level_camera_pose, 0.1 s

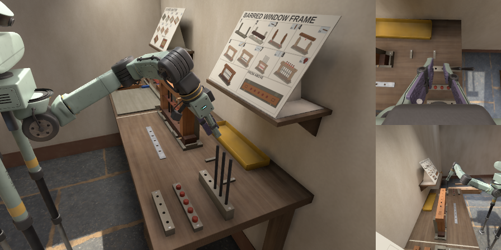R 80 351 617, 45 87 19, 39 0 -92, 22. Base. Camera 622, 0 48 88, 100 0 0
R520588404545587519539500408022 B500500500

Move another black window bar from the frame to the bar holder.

R515584416543588520542500409022
